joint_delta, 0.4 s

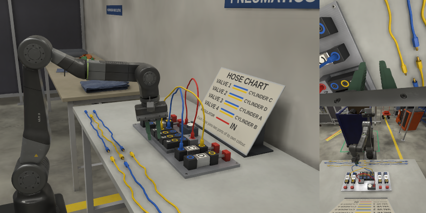R joints 9 14 81 1 78 -84, 483 -130 109, 12 -1 -99, -96 27 -12, 24. Torso joints 282. Base. Camera 69 -1106 551, 39 87 -30, 92 -40 2

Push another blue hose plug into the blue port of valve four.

R285441614317526687500 B500500500
